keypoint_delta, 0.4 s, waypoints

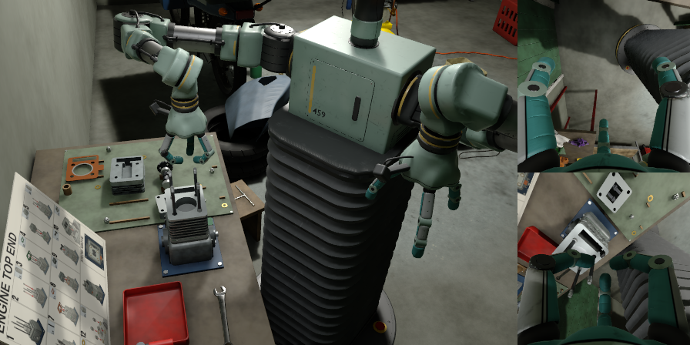R -144 740 945, 0 100 -1, 87 0 50, 25, tips 0 -23 133, 16 9 131, -16 12 132. L 283 585 613, 0 100 0, -78 0 63, 142, tips 0 82 147, 71 -41 147, -71 -41 147. Base. Camera 971, 2 63 77, 100 -3 0

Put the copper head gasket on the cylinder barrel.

R369516565483501499519500505t500494500i508505501m491503500 L498499502501501500501500500 B500500500
